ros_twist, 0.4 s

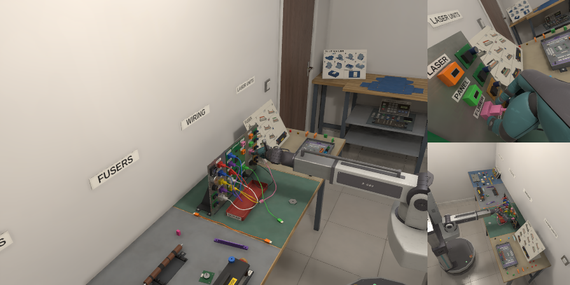R 828 -264 1022, 89 -20 -42, -27 -96 -11, 7, tips 15 29 122, 15 68 123, 7 35 83, -9 31 74, -18 32 66. Base. Camera 398 1299 1964, 35 -81 -47, -93 -37 -6

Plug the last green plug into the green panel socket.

twist: {linear: {x: -0.075, y: 0.008, z: 0.042}, angular: {x: 0.00, y: 0.00, z: 0.05}}
gripper: {position: 0.011}
thumb: {thumb_x: 0.001, thumb_y: 0.003, thumb_z: 0.000}
index: {index_x: 0.000, index_y: 0.000, index_z: 0.000}
middle: {middle_x: 0.000, middle_y: 0.000, middle_z: 0.000}
ring: {ring_x: 0.001, ring_y: 0.001, ring_z: 0.009}
little: {little_x: 0.000, little_y: 0.002, little_z: 0.003}
cmd_vel: {linear: {x: 0.000, y: 0.000}, angular: {z: 0.000}}
